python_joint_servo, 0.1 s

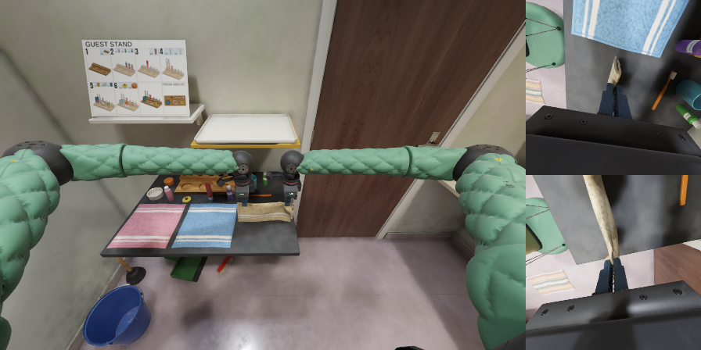R joints 84 52 -97 120 -100 81 -13, 656 -198 148, 0 0 -100, 99 -14 0, 4. L joints 89 28 -103 109 84 -78 -16, 682 -16 149, 1 0 -100, 99 -14 0, 4. Torso joints 736. Base. Head -9 37. Camera 151 -16 708, 78 -12 -61, -15 -99 0
right.servo_j([1.468, 0.900, -1.698, 2.086, -1.739, 1.416, -0.228])
right.gripper.move(0.004)
left.servo_j([1.557, 0.488, -1.791, 1.909, 1.467, -1.358, -0.279])
left.gripper.move(0.004)
torso.move(0.736)
base.move(0.000, 0.000, 0.000)
head.move(-0.149, 0.650)

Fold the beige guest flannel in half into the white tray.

right.servo_j([1.521, 0.906, -1.682, 2.110, -1.684, 1.459, -0.219])
right.gripper.move(0.000)
left.servo_j([1.598, 0.500, -1.762, 1.934, 1.515, -1.393, -0.275])
left.gripper.move(0.000)
